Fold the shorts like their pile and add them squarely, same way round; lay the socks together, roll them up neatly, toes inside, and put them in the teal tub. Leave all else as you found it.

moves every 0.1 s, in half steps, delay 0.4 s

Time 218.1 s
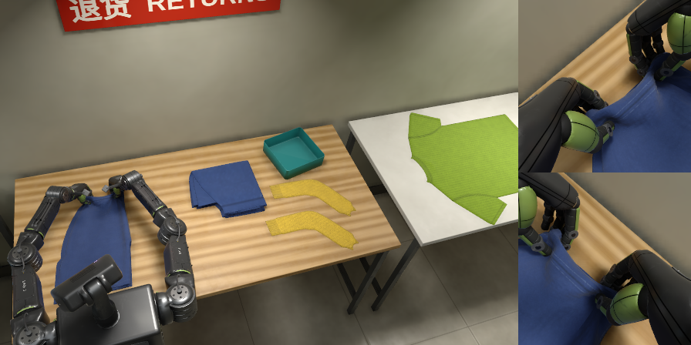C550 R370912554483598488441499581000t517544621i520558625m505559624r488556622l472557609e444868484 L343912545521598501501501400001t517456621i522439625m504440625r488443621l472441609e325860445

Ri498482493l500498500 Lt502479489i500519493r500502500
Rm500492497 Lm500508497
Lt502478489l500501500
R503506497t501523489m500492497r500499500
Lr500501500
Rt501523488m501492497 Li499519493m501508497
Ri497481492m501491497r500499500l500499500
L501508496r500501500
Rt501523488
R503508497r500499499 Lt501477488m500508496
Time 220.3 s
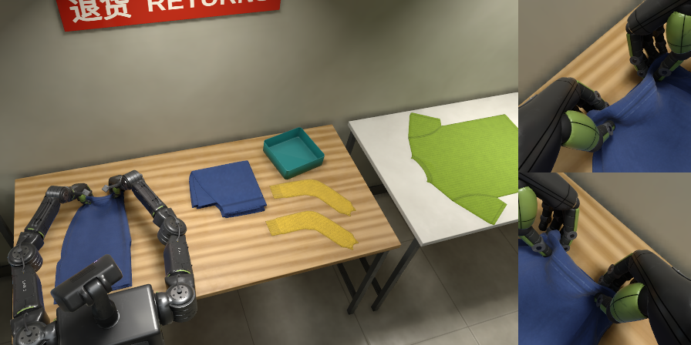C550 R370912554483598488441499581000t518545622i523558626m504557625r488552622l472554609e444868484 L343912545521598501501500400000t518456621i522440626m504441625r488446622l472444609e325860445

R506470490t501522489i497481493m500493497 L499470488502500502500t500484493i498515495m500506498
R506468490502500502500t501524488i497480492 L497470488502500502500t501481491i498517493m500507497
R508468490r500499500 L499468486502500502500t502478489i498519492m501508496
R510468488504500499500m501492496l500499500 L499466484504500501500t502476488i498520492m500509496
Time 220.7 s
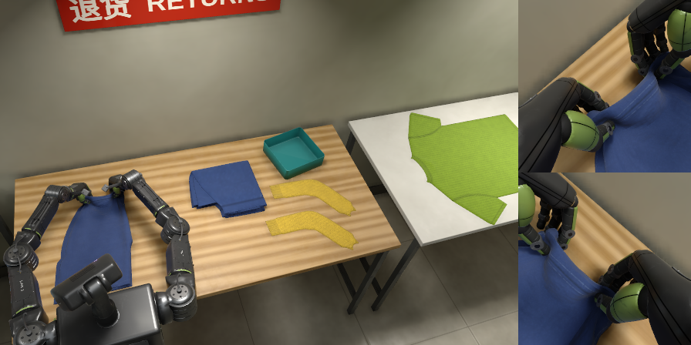C550 R371910553483598489442499581000t518545622i523558626m504555625r488552622l473553610e447868484 L343910544520598500500501400000t518456621i522440626m505442625r488446622l472445609e322859444

R510468488504500501500t502525487i497479491r500498500 L499466484
R509468486504502501500 L498466482504498501500
R513466485504502501500 L500464480505498503500m501509496r500501500l501501500
R512464481504500501500 L499464478505500503500
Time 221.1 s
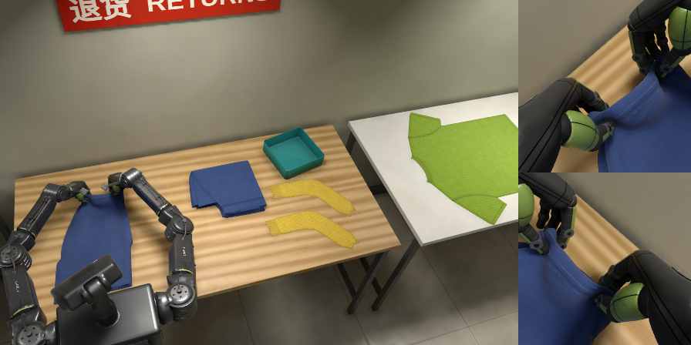C550 R372903551482598490441498581000t517545622i522558626m504555625r488551622l473553609e451867485 L343904542520598502499502400000t517456622i521440626m504442625r488447622l472445609e318856442

R512464481504500501500 L499462478505500503500e481474486
R512466481506500501500e523490503 L499464476
R512466481 L499464476504498501500
R514466481504502501500 L499466476505498503500
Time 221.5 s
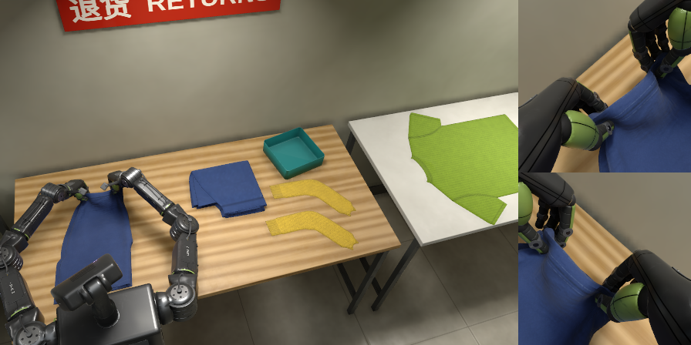C550 R373897548481598494442494581000t517545622i516559626m504555625r487550622l473552609e456866486 L344897539519598506499506400000t517455622i520440626m503442625r488447622l472445609e313852438

R514470479504502501500 L500470473505500503500
R514470479506500501500 L500468473505500503500
R514470479506500501500 L500470473505498503500
R515474476 L500472473505498503500
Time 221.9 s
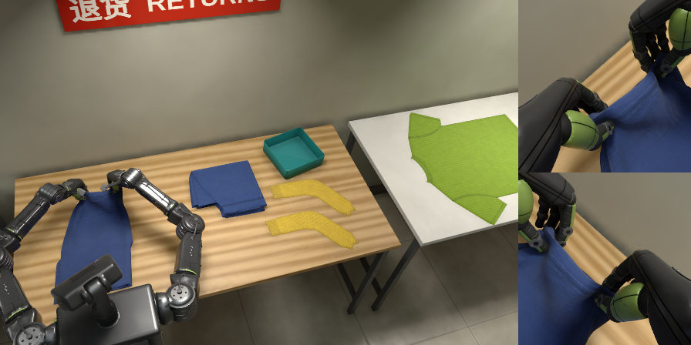C550 R374889544480598497441490580000t517545622i516559626m504555625r487550622l473552609e461865486 L345889534518598509499510400000t517455622i520440626m503442625r488447622l473446609e308847435

R515476476504502499500 L500474473505498503500r500501500
R514476479506502501500 L500476473504498501500
R514478479 L500478473504500501500
R514480479504500499500 L501478475503500503500
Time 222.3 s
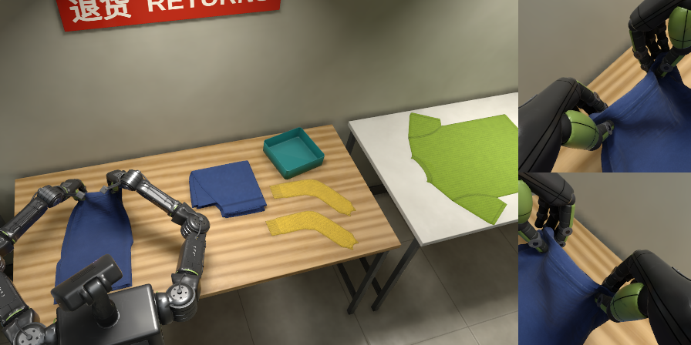C550 R376883539479598501441486580000t517545622i516559626m504555625r487550622l473552609e466864486 L347883529517598513499514401000t517455622i520440626m503442626r488447622l473446609e304844431

R512482479504500501500 L501480477503498503500
R510484481 L501482477504498501500
R510486481502500500500 L504484479504500501500
R509486484504500499500 L502484481502500502500i500521492
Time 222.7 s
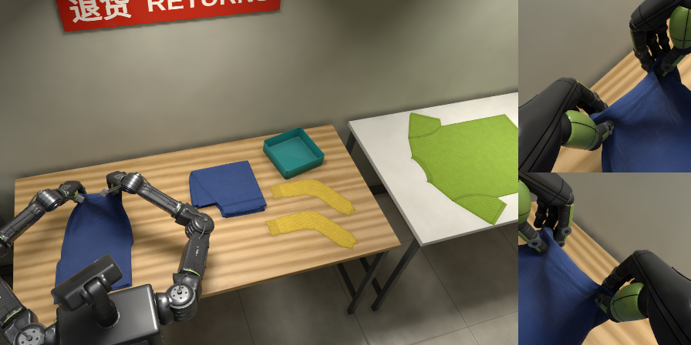C550 R378879534478597504442483580000t517545622i516559626m504555625r487550622l473552609e470863486 L348879524516597517499517402000t517455622i520440626m503442625r488448622l473446609e300842427

R509488486504502501500 L501486484
R507492492 L500490490t502476488
Lm501509496l500501500
Li495521492
